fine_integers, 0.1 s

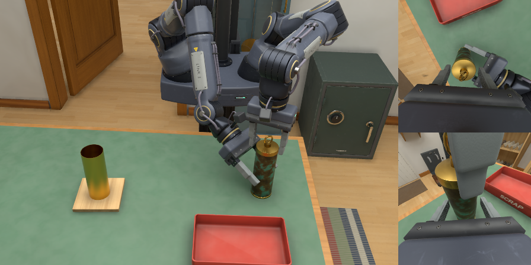R 619 75 910, 60 65 -47, 73 -68 0, 75. L 618 74 1004, 0 0 -100, -45 -89 0, 67. Base. Camera 1414 -120 1623, -81 2 -59, 2 100 1
61860,7503,91023,-21914,-9544,-13146,7500,61752,7355,100368,30551,-7306,-56,6700,0,0,0

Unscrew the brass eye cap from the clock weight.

61905,7537,91024,-21856,-9519,-13208,4900,61800,7382,100413,30586,-7319,-28,2700,20,14,-4
